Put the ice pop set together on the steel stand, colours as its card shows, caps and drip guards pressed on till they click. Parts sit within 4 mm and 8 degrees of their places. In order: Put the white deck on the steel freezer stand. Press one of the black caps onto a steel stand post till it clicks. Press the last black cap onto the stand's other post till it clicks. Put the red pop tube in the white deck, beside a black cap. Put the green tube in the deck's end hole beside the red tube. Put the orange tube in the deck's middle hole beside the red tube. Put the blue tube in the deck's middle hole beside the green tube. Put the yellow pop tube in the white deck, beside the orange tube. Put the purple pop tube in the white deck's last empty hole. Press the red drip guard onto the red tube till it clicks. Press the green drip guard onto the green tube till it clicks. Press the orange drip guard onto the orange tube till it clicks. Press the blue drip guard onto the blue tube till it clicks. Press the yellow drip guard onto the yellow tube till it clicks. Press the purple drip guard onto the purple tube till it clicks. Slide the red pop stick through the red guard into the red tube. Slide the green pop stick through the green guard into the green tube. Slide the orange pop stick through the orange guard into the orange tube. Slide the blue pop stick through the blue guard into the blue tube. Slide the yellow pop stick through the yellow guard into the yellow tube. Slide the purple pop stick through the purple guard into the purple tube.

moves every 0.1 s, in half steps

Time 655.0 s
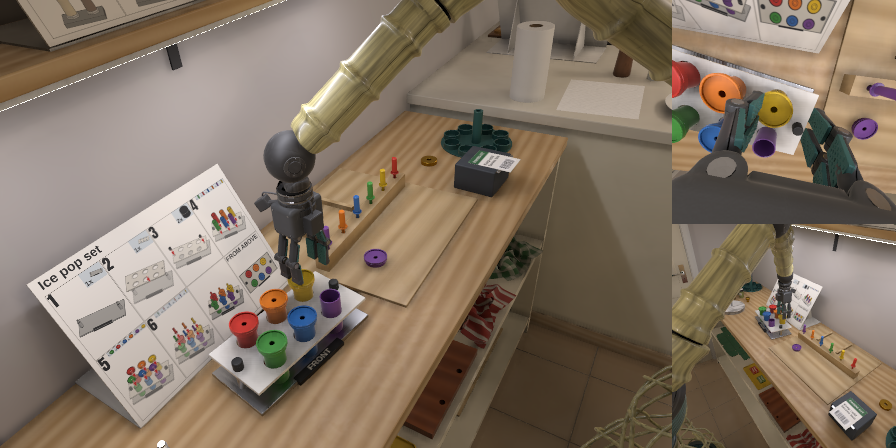C536 R471661439500600500565500576061e565533463

R560488560
R570504570e544466553
R578514575e545472557
R580518579502498499508e544474556
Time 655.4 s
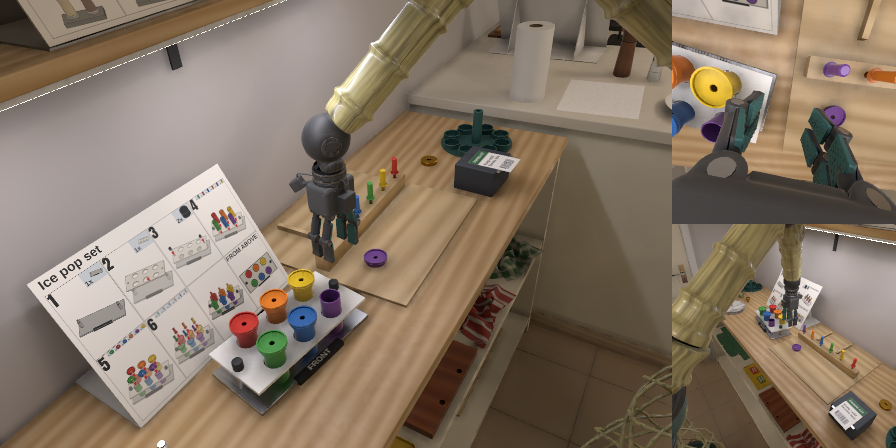C536 R487662455499600500565501576061e575525473

R576524576
R569526569
R557530555
R545530543
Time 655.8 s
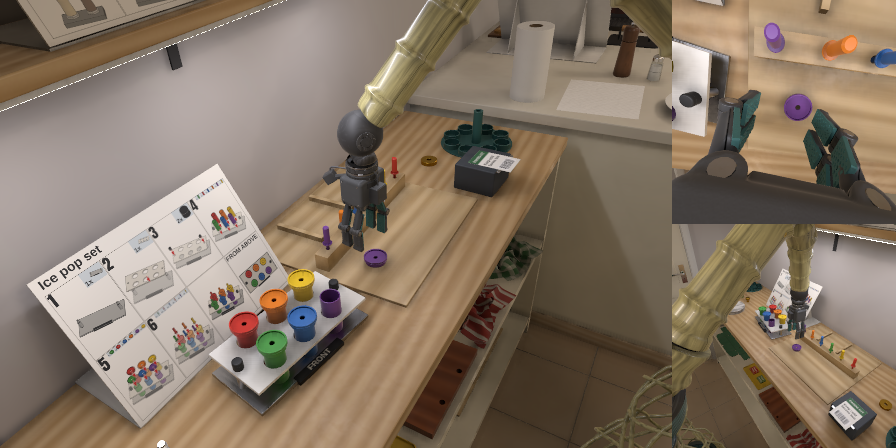C536 R501668469499600500564501577069e582522483

R530528529
R519526517
R510522510
R506516506
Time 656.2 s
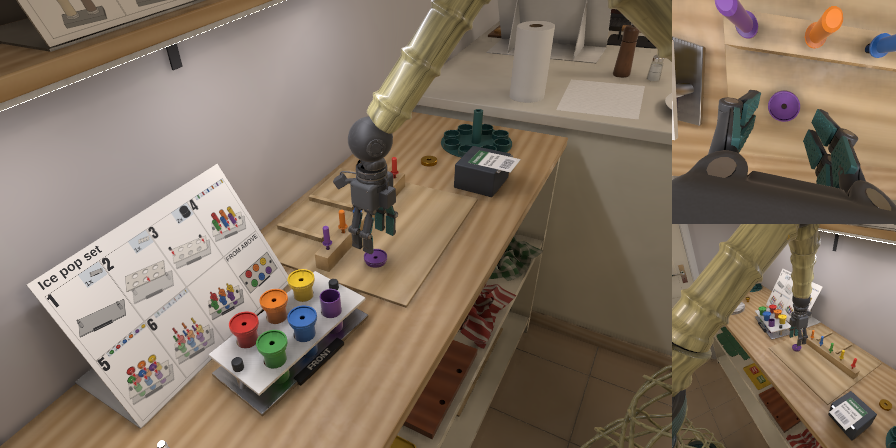C536 R505673473500600500564500577069e582523486

R504512502
R503510501
hold
hold
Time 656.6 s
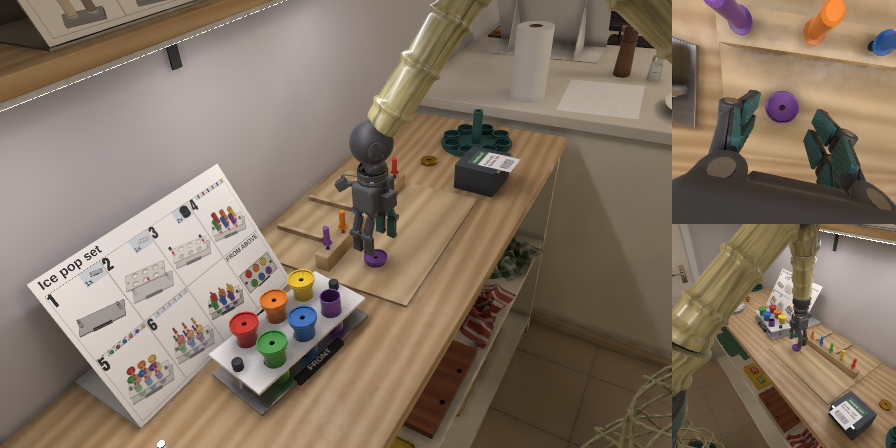C536 R505675473500600500564500577069e581524486

hold
R499516498e491514505
R498534497
R497544499
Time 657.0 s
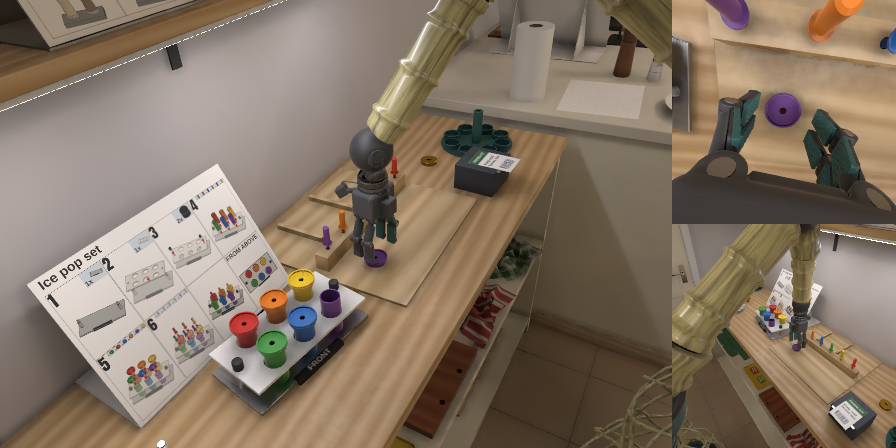C536 R505680473500600500564500577069e579527486

R497542499
R501532497
R502520499
R500510500
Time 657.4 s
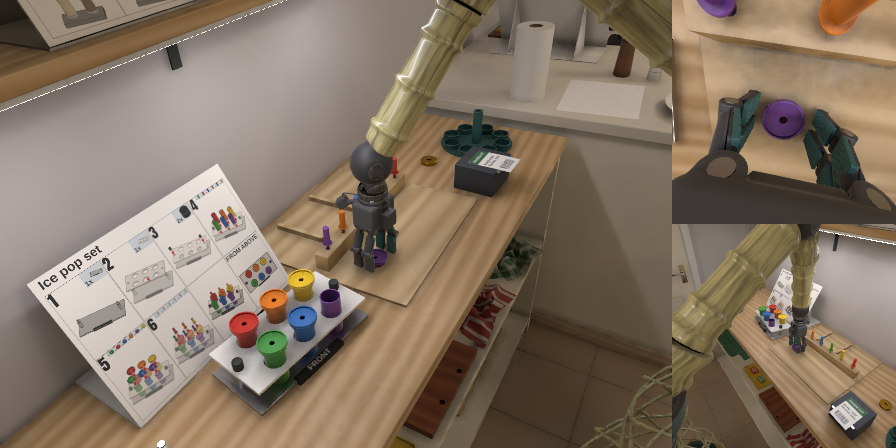C536 R505686473500600500564500577069e575531485

hold
hold
R500498500500500500460
R500498500500500500460
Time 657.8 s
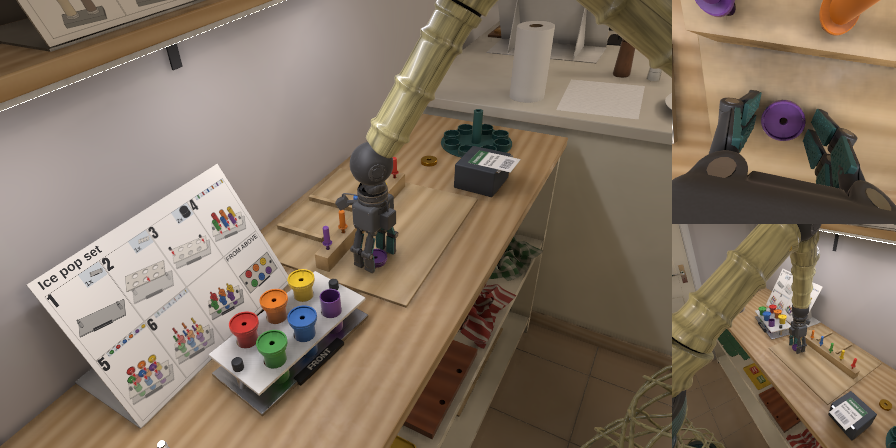C536 R505686473500600500564500577061e575531485

R500500500500500500460
R502500499500500500460
R502500499500500500490
R500500500500500500490
R500500500500500500490
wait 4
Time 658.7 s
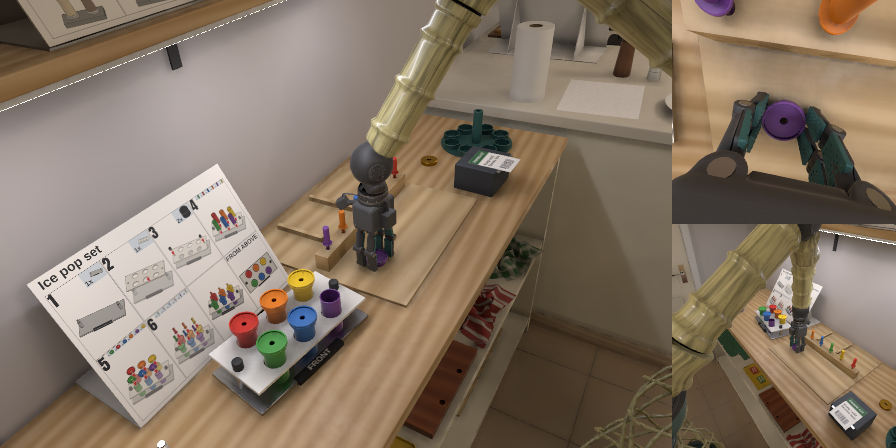C536 R505686473500600500564500577050e575531485

R499480498
R499458498
R499438494
R496428489e533464502
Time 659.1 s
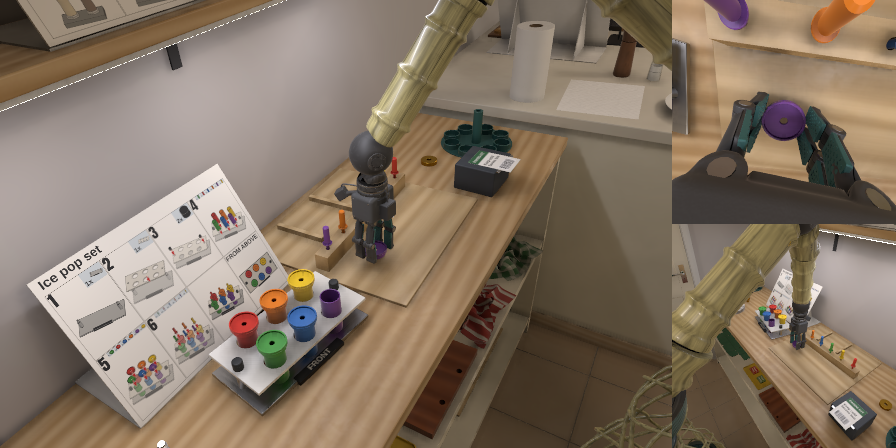C536 R505680473500600500564500577050e579526485

R488420475e532464495
R477414460e527464482
R466424437e510474465
R455440417e493486451
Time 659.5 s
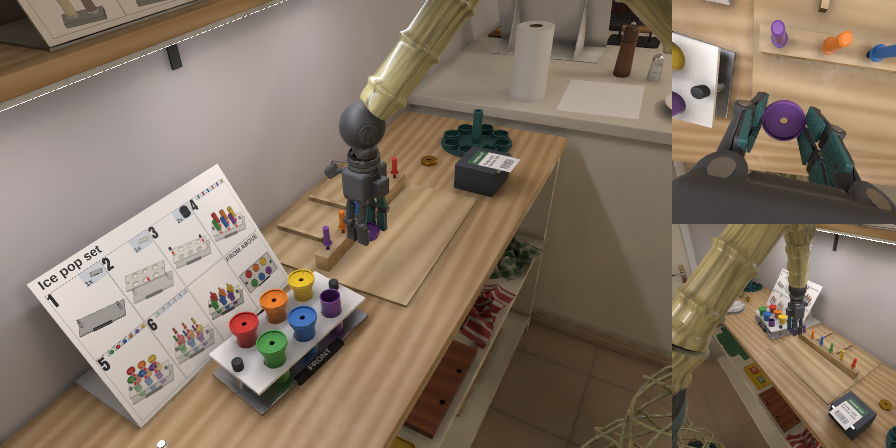C536 R500661464500600500564500577050e585519481

R448464405e475500441
R444482403e462510439
R448496405e459518441
R452502412e462522446
